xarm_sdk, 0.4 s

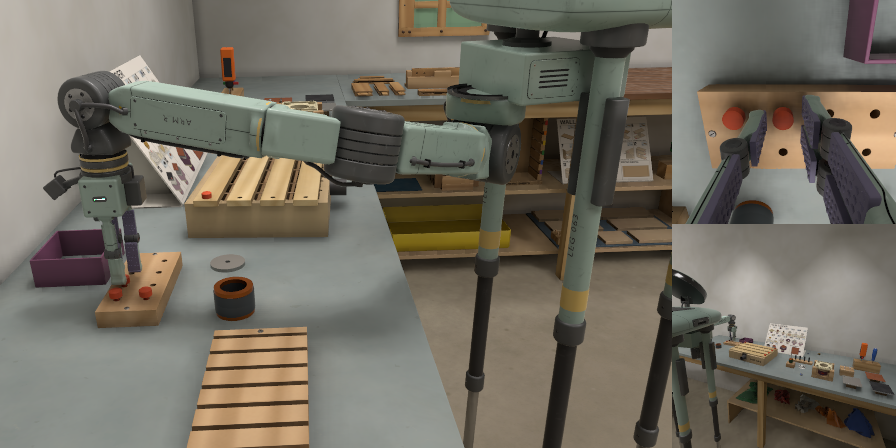R 845 44 58, 0 0 -100, -26 -96 0, 29. Base. Camera 794 921 455, -28 -88 -38, -95 31 -1
arm.set_servo_cartesian([845.4, 43.9, 57.8, -179.9, 0.0, -15.3])
arm.set_gripper_position(203)
base.move(0.0, 0.0, 0.0)

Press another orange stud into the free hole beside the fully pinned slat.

arm.set_servo_cartesian([845.5, 43.9, 52.2, -179.9, -0.1, -15.3])
base.move(0.0, -0.2, 0.0)
